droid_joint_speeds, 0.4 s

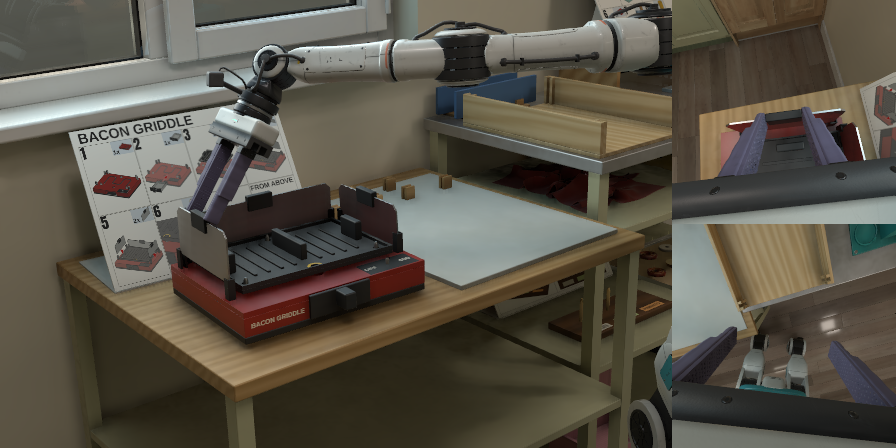R joints 138 0 -111 59 141 -101 55, 440 9 457, 0 0 -100, 0 -100 0, 128. L joints 81 91 -89 33 67 -66 61, 150 954 184, -21 53 -82, 93 37 0, 49. Torso joints 334. Base. Camera -1424 1049 698, 93 -18 -33, -21 -98 -4

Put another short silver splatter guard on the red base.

[0.00, 0.00, 0.00, 0.00, 0.00, 0.00, 0.00, 0.00, -0.07, -0.01, -0.06, -0.02, 0.10, 0.07, 0.02, 0.69, 0.000, 0.000, 0.000, 0.000]
